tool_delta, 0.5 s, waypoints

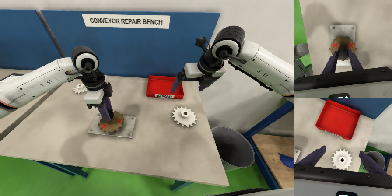R 192 332 391, -4 92 39, 99 0 10, 128. L -175 397 294, 0 100 0, -4 0 100, 40. Base. Head -9 45. Camera 497, 0 71 71, 100 0 0

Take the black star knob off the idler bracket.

R500500500 L500500493500500467490 B500500500
